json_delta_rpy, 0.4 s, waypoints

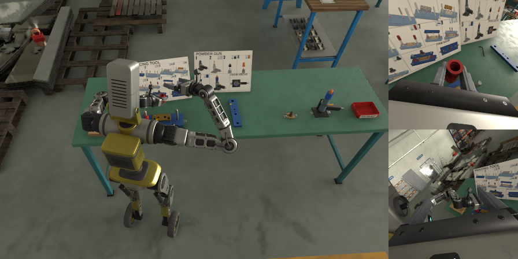R 289 -182 501, 37 91 -20, 83 -42 -36, 110. L 459 -40 192, 80 -30 -52, -35 -94 0, 31. Base. Camera -762 -533 1518, 60 14 -79, 22 -98 -1

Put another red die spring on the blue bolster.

{"right": {"position": {"x": -0.4, "y": -0.3, "z": -0.1}}, "left": {"position": {"x": -25.8, "y": -91.1, "z": 7.8}, "rotation": {"roll": 0.1, "pitch": 0.0, "yaw": -8.0}, "grip": 0.19}}
